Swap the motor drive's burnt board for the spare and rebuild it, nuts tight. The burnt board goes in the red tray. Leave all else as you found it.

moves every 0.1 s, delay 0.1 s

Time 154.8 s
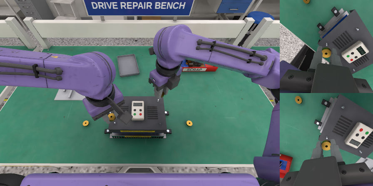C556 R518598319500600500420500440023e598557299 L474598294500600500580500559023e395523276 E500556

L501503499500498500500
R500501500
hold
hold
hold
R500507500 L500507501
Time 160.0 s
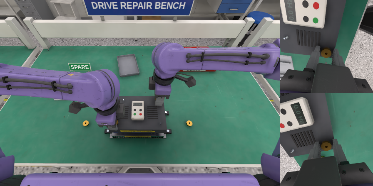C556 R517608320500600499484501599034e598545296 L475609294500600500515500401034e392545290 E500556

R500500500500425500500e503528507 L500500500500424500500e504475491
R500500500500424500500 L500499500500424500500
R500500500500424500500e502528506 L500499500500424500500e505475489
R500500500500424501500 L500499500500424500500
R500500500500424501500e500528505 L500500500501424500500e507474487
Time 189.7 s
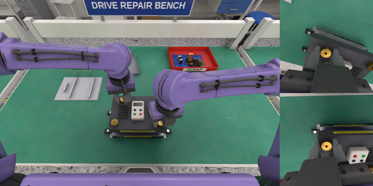C556 R517608295500600500403500476034e601553296 L481608319500600500597501524034e403537295 E500556

R500500500500509500480 L499500500500510500480
R500501500500539500500e501487496 L499500500500539500500e493518506
R500500500500559500500 L500500500500559500500
R500500500500570500500e499476493 L500500500500570500500e492528509
R500500500500574500500 L500500500500575500500
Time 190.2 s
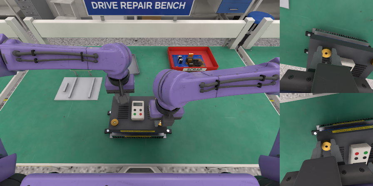C556 R517608294500600500401500516023e601549295 L481608319500600500599501484023e402541296 E500556

R500500500500576500500e498473491 L501500500500576500500e494530509
R500500500500576500500 L501500500499576500500
R500500500500576500500e496472489 L501500500499576500500e497529508
R500500500500576500500 L501500500499576500500
R500500500500576500500e493471488 L501500500500576500500e498530506
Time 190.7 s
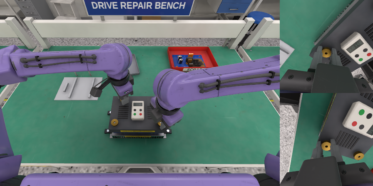C556 R517608294500600500466500594023e600538291 L481608319499600500534500406023e400552299 E500556

R500500500500576500500 L501500500500576500500
R500500500500576500500e491471486 L501500500499576500500e500530505
R500500500500576500500 L501500500499576500500
R500500500500576500500e487470483 L501500500499576500500e502530504
R500500500500576500500 L501500500499576500500
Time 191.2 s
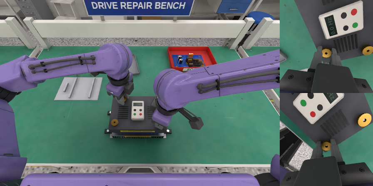C556 R517609294500600500565500576023e596525285 L481609319499600501435500424023e400563301 E500556

R500500500500576500500e483469480 L501500499499576500500e504530503
R500500501500576500500 L501500499499576500500
R500500501500576500500e479470477 L501500499499576500500e506531502
R500500501500575500500 L501500499499575500500
R500500501500566500500e478475477 L501500499499566500500
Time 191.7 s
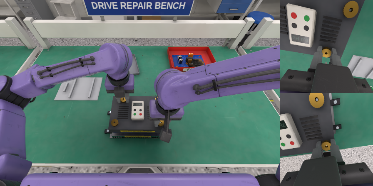C556 R517609294500600500598500480023e588513275 L481609319500600500402500520023e402575302 E500556

R500500501500553500500 L500500499499554500500
R500500501500534499500 L500500499500535500500
hold
hold
hold
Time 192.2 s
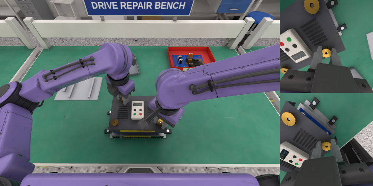C556 R517609294499600500577500436023e583507270 L481608319500600500423499564023e403579302 E500556

hold
hold
R500500501500486500500 L500500499500487500500e499497500
R500500501501472500511 L500500499500472500511
R500500501501452500500e519520520 L500500499500452500500e495484500
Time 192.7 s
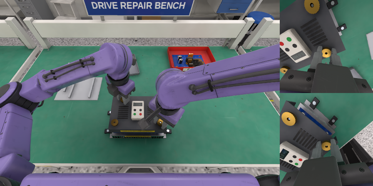C556 R517609295499600500583501445034e584508271 L481609319500600500417500556034e403579302 E500556

R501500500500438499500 L500500500500438500500
R501500499500429499500e524532527 L500500500500429500500e494475499
R500500500500426500500 L500500501500426499500
R500500500500425500500e521534524 L500500500500425500500e495473498
R500500500500424500500 L500500500500424500500
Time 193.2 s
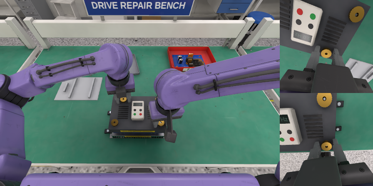C556 R517608294500600500594500535034e593520281 L481609319500600500406500466034e401568301 E500556

R500500500500424500500e516533520 L500499500500424500500e497472497
R500500500500424500500 L500499500500424500500
R500500500500425500500e512532517 L500499500500424500500e498474496
R500500500500424500500 L500500500500424500500
R500500500500424500500e509531515 L500500500500424500500e500475495
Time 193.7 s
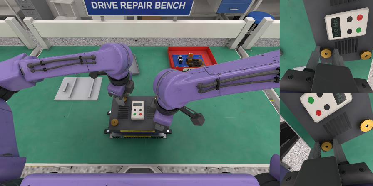C556 R517608294500600500515500599034e598532288 L481608319500600500485500401034e400557300 E500556

R500500500500424500500 L500500500500424500500
R500500500500424500500e506531512 L500500500500424500500e500474495
R500500500500424500500 L500499500501424500500
R500500500500424500500e504530510 L500499500501424500500e503474494
R500500500500425501500 L500499500500424500500
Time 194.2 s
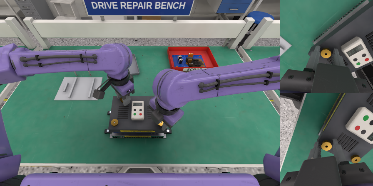C556 R517608294500600500421500561034e601544293 L481609319499600500579501439034e401546297 E500556

R500500500500425501500e503530509 L500500500500424499500e505475492
R500500500500426500500 L500500500500426499500
R500501500501435500500 L500500500500435500500e506477492
R500501500501449500500 L500500500500449500500
R500500500500479500500 L500499500500479500500
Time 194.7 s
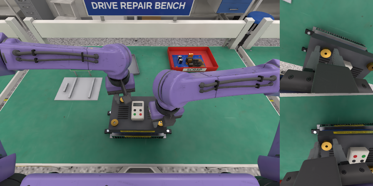C556 R517609294500600500405500470034e601555296 L481609319500600500595500530034e403536294 E500556

R500500500500509500480e500498499 L500499500500510500480e499505502
R500500500500539500500 L500500500500539500500
R500500500500559500500e500480494 L500500500500559499500e492525508
R500500500500570500500 L500500501500570500500
R500500500500574500500e498474492 L500500500500575500500e493530509
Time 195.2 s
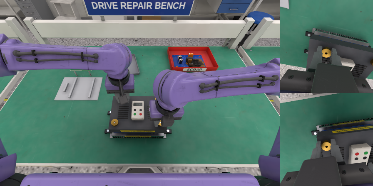C556 R517609294500600500401500516024e601549295 L481608319500600500599500484024e402541296 E500556

R500500500500576500500 L501500500500576500500
R500500500500576500500e497473490 L501500500500576500500e495529509
R500500500500576500500 L501500500500576500500
R500500500500576500500e494472489 L501500500500576500500e497530507
R500500500500576500500 L501500500500576500500
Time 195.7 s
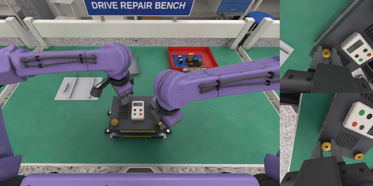C556 R517609294500600500466500594023e600538291 L481609319500600500534501406023e400552299 E500556

R500500500500576500500e492471487 L501500500499576500500e499530506
R500500500500576500500 L501500500499577500500
R500500500500576500500e490470485 L501500500499577500500e502530505
R500500500500576500500 L501500500499577500500
R500500500500576500500e486470482 L501501500499576500500e503530504
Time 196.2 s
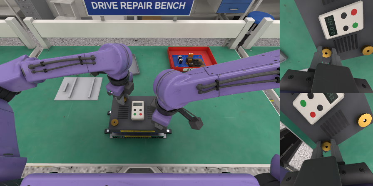C556 R517609294500600500565500576023e596526285 L481609319500600500434500424023e400563301 E500556

R500500500500576500500 L501501500500576500500
R500500500500576500500e482469478 L501501499500576500500e505531502
R500500500500576500500 L501501499499576500500
R500500500500575500500e478470476 L501501499499575500500e507531501
R500500500500566500500 L500501499499566500500
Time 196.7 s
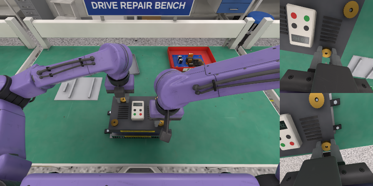C556 R517609294500600500598500480023e588513276 L481609319500600500402499520023e402574302 E500556

R500500500500551500500 L500501499500552500500
R500500500500521500500 L500501500500522500500
R500500500500490500511e505505504 L500501500500491500511e500499500
R500500500500461500500 L500501500500461500500
R500500500500441500500e522526523 L501500500500441500500e495480499
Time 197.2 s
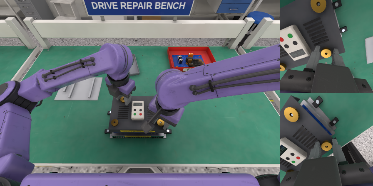C556 R517609294500600500590500457034e586510273 L481609319500600500410500543034e403577302 E500556

R501500501500430500500 L500499500500430500500
R501500501501426500500e522533525 L500499500500426499500e494473498
R500500501501425500500 L500499500500425499500
R500500500501425500500e517533522 L500500500500425499500e496474497
R500500500500424500500 L500500500500424500500
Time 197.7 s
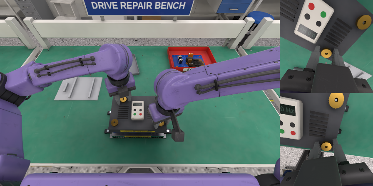C556 R517609294500600500584500554034e594522283 L481609319500600500416500446034e400566301 E500556

R500500500500424500500e514533519 L500500500500424500500e498474497
R500500500500424500500 L500500500500424500500
R500500500500424500500e510532515 L500499500500424500500e500474496
R500500500500425500500 L500499500500424500500
R500500500500424500500e507531513 L500499500500424500500e501474495
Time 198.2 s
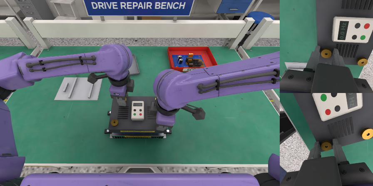C556 R517609294500600500494500600034e599535290 L481609319500600500506500400034e400555299 E500556

R500500500501424500500 L500500500500424500500
R500500500501424500500e505530512 L500500500500424500500e502475493
R500500500500424500500 L500500500500424500500
R500500500500424500500e503530510 L500500500500424499500e504474492
R500500500500424500500 L500499500500424499500e505473491
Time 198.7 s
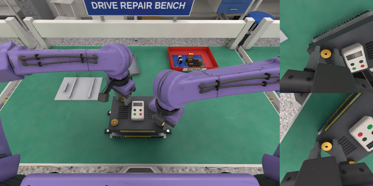C556 R517609294500600500410500543034e601547294 L481609319500600500590500457034e401543297 E500556

R500500500500426500500 L500499500500426500500e507475492
R500500500500435500500 L500499500500435500500
R500500500500448500500 L500500500500447500500
R500500500500466500500 L499500500500466500500
L499500499500482500500
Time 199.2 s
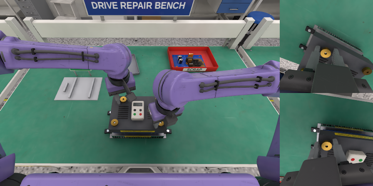C556 R517609294500600500408500461034e601556297 L481609319500600500592500539034e404534294 E500556

hold
hold
hold
hold
R500500499500513500500e501499499 L500500500500513500500e497509504
R500500500500528500480 L500500500500528500480
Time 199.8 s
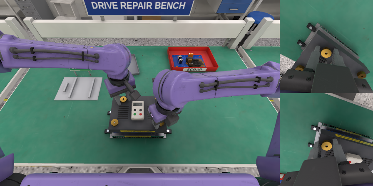C556 R517609295500600500410500456034e601556297 L481609319500600500590500545034e404534293 E500556

R500500500500547500500 L500500500500547500500e493521508
R500500500500561500500 L500500501500561500500
R500500500500570500500e500474493 L500500501500570500500e493527508
R500500500500574500500 L500500501500574500500
R500500500500575500500e497473491 L501500501500576500500e494530508
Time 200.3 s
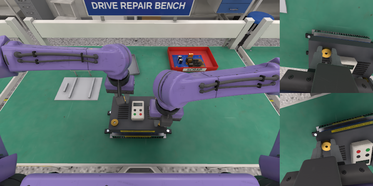C556 R517609294500600500403500526023e601548294 L481609319500600500597500474023e401543297 E500556

R500500500500576500500 L501500501500576500500
R500500500500576500500e495472490 L501500500500576500500e497530508
R500500500500576500500 L501500500500576500500
R500500500500576500500e493472489 L501500500500576500500e498529506
R500500500500576500500 L501500500500576500500
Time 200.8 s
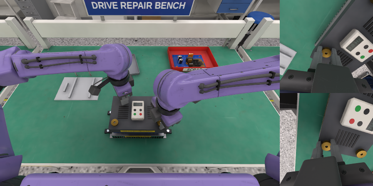C556 R517609294500600500476500597023e599536290 L481609319500600500524500403023e400554299 E500556

R500500500500576500500e491472487 L501500500500576500500e501529505
R500500500500576500500 L501500500499576500500
R500500500500576500500e488470484 L501500500499576500500e503530504
R500500500500576500500 L501500500499576500500
R500500500500576500500e484469480 L501500499499576500500e505530503
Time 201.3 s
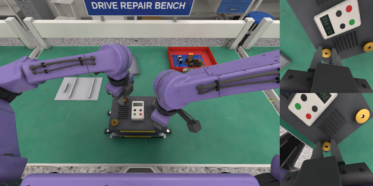C556 R517609294500600500573500568023e595524284 L481609319500600500427500432023e400565301 E500556

R500500500500576500500 L501500499500577500500
R500500500500576500500e480469477 L501500499500577500500e507531502
R500500500500575500500 L501500499500575500500
R500500500500566500500e479474478 L501500499499565500500
R500500501500551500500 L500500499499551500500
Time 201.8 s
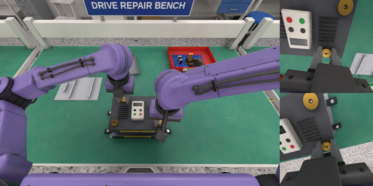C556 R517609294500600500595500470023e587511274 L481609319500600500405500530023e402577302 E500556

R500500501500521500500 L500500499500521500500
R500500500500490500511 L500500499500491500511e500499500
R500500500500461500500e515517515 L500500499500461500500
R500500500500441500500 L500500500500441500500
R501500501500430500500e523531525 L500500500500430500500e494473499
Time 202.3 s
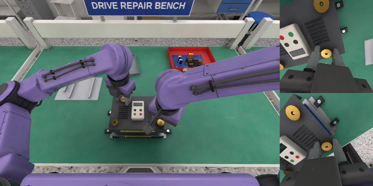C556 R517609294500600500594500465034e588513276 L481609319500600500407500536034e402576302 E500556

R501500501500426500500 L500500500500426500500
R500500500500425500500e520534524 L500500500500425500500e495472498
R500500500501425500500 L500500500500424499500
R500500500500424500500e515533520 L500499500500424499500e497473497
R500500500500424500500 L500499500500424500500
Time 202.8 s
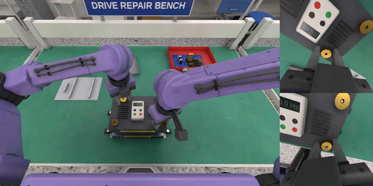C556 R517609294500600500578500562034e596525285 L481609319500600500422500438034e400564301 E500556

R500500500500424500500e511532517 L500499500500424500500e499474496
R500500500500424500500 L500500501500424500500
R500500500500424500500e509532514 L500500500500424500500e500475495
R500500500500424500500 L500500500500424500500
R500500500500424500500e506531512 L500500500500424500500e502474494
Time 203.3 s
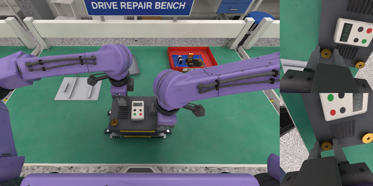C556 R517609294500600500494500600034e599535290 L481609319500600500506500400034e400555299 E500556

R500500500500425500500 L500499500500424500500
R500500500500425501500 L500499500500424500500e503474493
R500500500500424501500e503529509 L500499500500424500500
R500500500500424500500 L500500500500424500500
R500501500501426500500e501529508 L500500500500426500500e506474491
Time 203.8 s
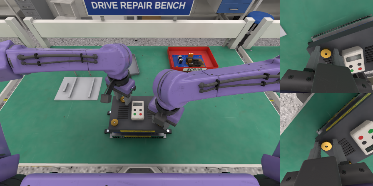C556 R517609294500600500406500533034e601549295 L481609319500600500594500467034e402541296 E500556

R500501500501435500500 L500500500501435500500
R500500500500449500500 L500499500501449500500
R500500500500478500500 L500499500500478500500e501493497
R500500500500507500480 L500500500500507500479
R500500500500535500500e501489497 L499500500500535500500e493517506
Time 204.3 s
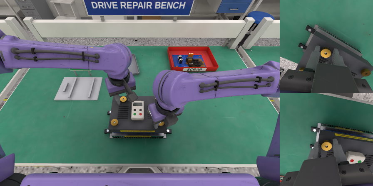C556 R517609294500600500407500464033e601555297 L481609319499600500593501536033e404535294 E500556

R500500500500553500500 L500500500500553499500
R500500500500564500500e500478494 L500500500500564500500e492525508
R500500500500568500500 L500500500500568500500
R500500500500569500500e499475492 L501500500500569500500e495527508
R500500500500569500500 L501500500500569500500
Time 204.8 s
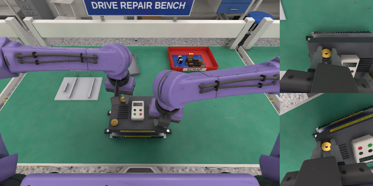C556 R517609294500600500408500539023e601546294 L481609319500600500592500461023e401544297 E500556

R500500500500569500500e497475491 L501500500499569500500e496527508
R500500500500569500500 L501500500499569500500
R500500500500569500500e495475490 L501500500499570500500e498527507
R500500500500569500500 L501500500500570500500
R500500500500569500500e493474489 L501500500500569500500e499527505
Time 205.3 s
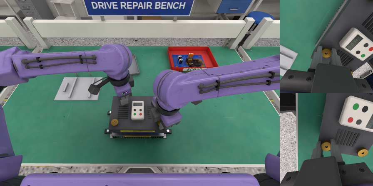C556 R517609294500600500479500598023e599536290 L481609319500600500520500402023e400554299 E500556

R500500500500570500500 L501500500500569500500
R500500500500570500500e491473487 L501500500500569500500e501527504
R500500500500569500500 L501500500500570500500
R500500500500569500500e488473484 L501500500499570500500e503527503
R500500500500569500500 L501500500499569500500
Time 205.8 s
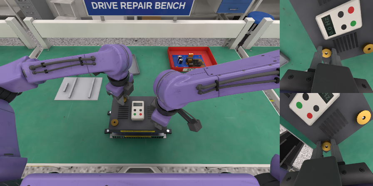C556 R517609294500600500569500572023e595525284 L481609319500600501431500428023e400565301 E500556

R500500500500569500500e485472482 L501501500499569500500e505528503
R500500500500568500500 L501501500500568500500
R500500501500560500500e484476482 L501501500500560500500e505525501
R500500501500549500500 L500501500500549500500
R500500501500532500500 L500501499500532500500
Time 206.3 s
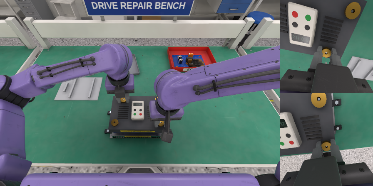C556 R517609294500600500599500490023e589514277 L481609319500600500401500510023e402574302 E500556

hold
hold
R500500500500504500500
hold
hold
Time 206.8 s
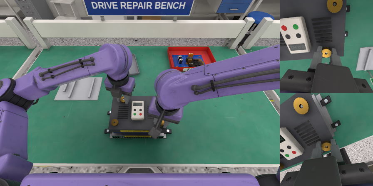C556 R517609294500600500596500471024e588512276 L481609319500600501404500529024e402575302 E500556

R500500500500502500513 L500501500499502500513
hold
hold
L500500500500501500500
R500495500 L500495500
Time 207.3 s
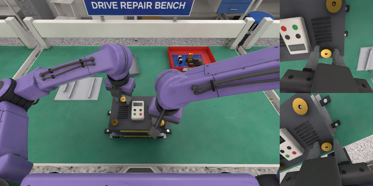C556 R517609294500600500595500469037e588512275 L481609319500600500405500530037e402575302 E500556

R500488500 L500488499
R501473500500499500500e511498488 L500474499500499500500
R504455501500497500500e518498481 L499456499500496500500e501467502
R514446504500490500500e530504477 L493446498500485500500e496456497
R531446509500478500500e544516478 L484446495500469500500e486449489
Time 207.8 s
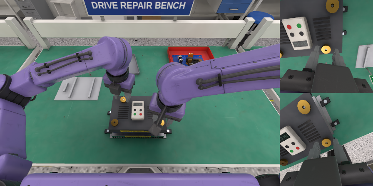C556 R518602295500600500595500470037e591512272 L481602319500600500404500530037e402570302 E500556

R548459515500465500540e557535484 L475458492500452500540e476452479
R563476521500454500540e563550486 L469474490500440500540e470461473
R570490523500450499532e560558486 L466488490500434500532e467470469
R570498523500451499500 L464496490500431500500e467477466
R559501519500458498500 L464499490499430500500e468481465
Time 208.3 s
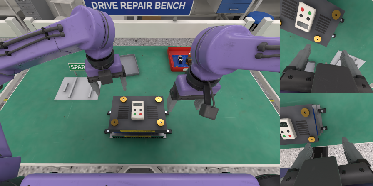C556 R539586302499600500597501523080e616530263 L470587316500600501409500459080e390551292 E500556

R544501514500468498500 L463500489499430500500e470485464
R528501509500479498500 L463500489500430500500e472488463
L462500489500429500500e473492462
R506501502 L463500489500429500500e475495462
L463500489500430500500e477498462
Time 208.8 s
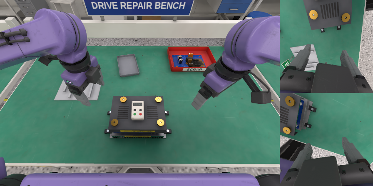C556 R553587306500600500583500556080e623539260 L455587312500600501485501401080e379546276 E500556

L464500489499431500500e480501464
L465500490499432500500e481505465
L470500492500441500500
L477500493500454500500
L485500495500470500500
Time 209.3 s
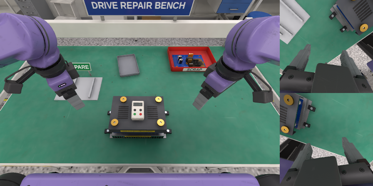C556 R554587306500600500583500556080e623539260 L441587308500600500569500428080e371548263 E500556

hold
L497500499
hold
hold
hold
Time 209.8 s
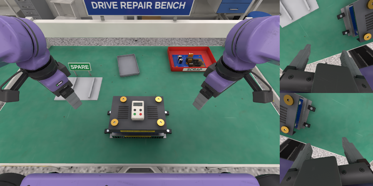C556 R554587306500600500583500556080e623539260 L439586307500600500582500443080e370549261 E500556

hold
hold
hold
hold
L500500500500499500500
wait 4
